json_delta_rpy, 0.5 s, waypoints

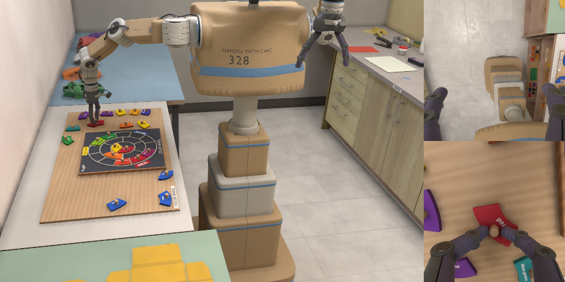R -287 -625 35, 0 0 -100, 96 -28 0, 16, tips 0 -16 146, 0 17 146. L 394 109 509, 0 0 -100, 0 -100 0, 126, tips 0 75 146, 0 -74 147. Base. Camera 1491 -442 897, -85 18 -49, 19 98 3

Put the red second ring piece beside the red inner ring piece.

{"right": {"position": {"x": 1.0, "y": 0.7, "z": 14.4}, "rotation": {"roll": 0.1, "pitch": 0.1, "yaw": 0.5}, "grip": 0.00, "thumb": {"thumb_x": 0.0, "thumb_y": 9.4, "thumb_z": -2.6}, "index": {"index_x": 0.0, "index_y": -11.6, "index_z": -3.5}}, "left": {"position": {"x": 0.0, "y": 0.1, "z": 0.0}}, "base": {"forward": -0.2, "left": -0.1, "turn_left": 0.0}}
